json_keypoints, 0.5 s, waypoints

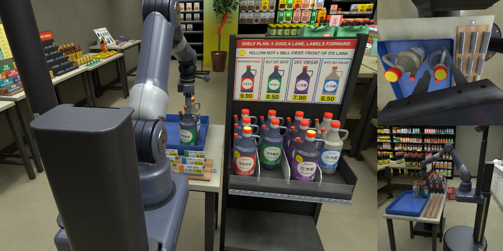R 560 -36 222, -1 0 -100, -97 -25 1, 52. Base. Camera -480 -220 642, 89 16 -44, 16 -99 -2
{"arm": {"points": [561.8, -36.7, 341.8, 595.4, -27.2, 221.4, 525.5, -45.5, 222.1]}, "base": [0.0, 0.0, 0.000]}

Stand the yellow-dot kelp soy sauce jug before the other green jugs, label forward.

{"arm": {"points": [561.5, -36.7, 337.3, 575.9, -32.3, 217.2, 544.8, -40.4, 217.5]}}
